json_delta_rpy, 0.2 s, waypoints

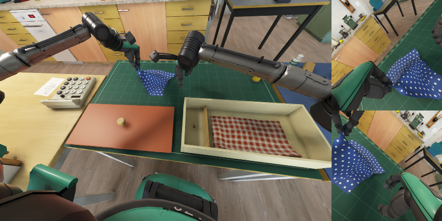R 580 92 70, -2 0 -100, 97 25 -2, 44, tips 15 17 124, 24 76 125, 6 76 125, -10 40 66, -21 39 60. L 603 311 104, -1 0 -100, -99 14 1, 0, tips 13 -39 125, 21 -49 125, 6 -46 125, -11 -43 56, -22 -42 51. Base. Camera 187 24 422, 52 21 -83, 27 -96 -7

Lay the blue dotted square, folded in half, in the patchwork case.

{"right": {"position": {"x": 0.1, "y": 0.0, "z": -0.1}, "thumb": {"thumb_x": 0.0, "thumb_y": -0.7, "thumb_z": 0.2}, "index": {"index_x": -0.7, "index_y": 0.2, "index_z": 0.0}, "middle": {"middle_x": 0.0, "middle_y": 0.1, "middle_z": 0.0}, "ring": {"ring_x": 0.0, "ring_y": 0.1, "ring_z": 0.0}, "little": {"little_x": 0.3, "little_y": -0.1, "little_z": 0.0}}, "left": {"position": {"x": 10.8, "y": 2.7, "z": 8.5}, "rotation": {"roll": 0.0, "pitch": 0.0, "yaw": -0.1}, "thumb": {"thumb_x": 4.6, "thumb_y": -28.8, "thumb_z": -13.2}, "index": {"index_x": -2.1, "index_y": 14.1, "index_z": -5.9}, "middle": {"middle_x": -1.4, "middle_y": 11.6, "middle_z": -7.2}, "ring": {"ring_x": 0.3, "ring_y": 0.4, "ring_z": 0.0}, "little": {"little_x": 0.5, "little_y": 0.4, "little_z": 0.2}}, "base": {"forward": 0.1, "left": 0.0, "turn_left": 0.0}}
